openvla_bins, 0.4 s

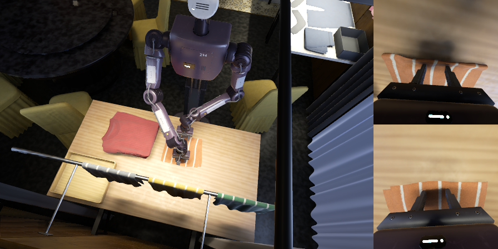R -41 247 1493, -6 57 82, -99 -13 2, 48. L -18 102 1568, -6 60 80, 99 13 -3, 48. Base. Camera 2265, 4 -45 -89

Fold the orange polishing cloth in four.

128 130 131 127 127 128 105 128 130 132 128 128 128 110 128 128 128
